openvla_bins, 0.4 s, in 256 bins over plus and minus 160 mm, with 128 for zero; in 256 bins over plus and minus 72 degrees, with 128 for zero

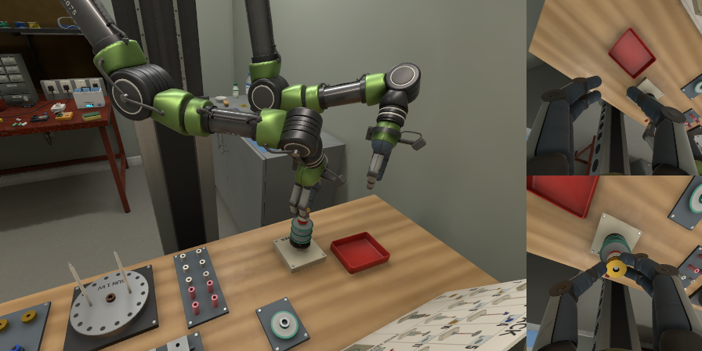R 107 85 657, -3 86 50, -59 39 -71, 17, tips 0 -17 144, 12 16 146, -12 19 146. L 286 8 673, -3 86 51, -51 43 -75, 36, tips 0 27 146, 12 -26 147, -12 -26 147. Base. Camera 561, 3 -86 -51

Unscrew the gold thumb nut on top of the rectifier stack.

128 128 128 128 113 119 6 128 128 128 128 128 128 128 128 128 128 128 128 128 128 128 72 128 128 128 128 128 128 128 128 128 128 128 128
